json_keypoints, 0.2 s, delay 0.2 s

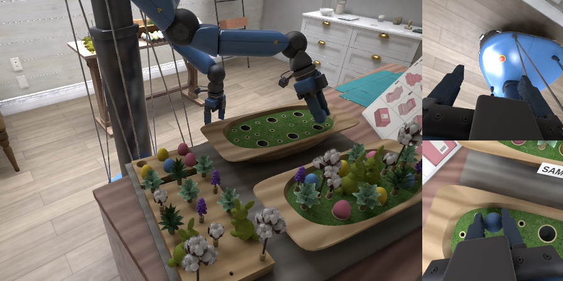R 663 106 926, 57 -3 -82, -5 -100 0, 32. L 198 220 682, 0 0 -100, 0 -100 0, 94. Base. Camera 826 -700 1339, -47 68 -57, 81 59 2
{"right": {"points": [594.6, 109.5, 1024.4, 664.4, 132.3, 925.9, 662.0, 80.4, 925.9]}, "left": {"points": [197.6, 220.1, 801.7, 197.5, 163.0, 681.7, 197.5, 277.0, 681.7]}, "base": [0.0, 0.0, 0.000]}

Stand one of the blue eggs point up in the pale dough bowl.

{"right": {"points": [594.9, 109.8, 1004.7, 664.6, 131.4, 906.3, 662.2, 81.7, 906.3]}, "left": {"points": [198.0, 220.3, 801.8, 197.8, 163.2, 681.8, 197.8, 277.2, 681.8]}}
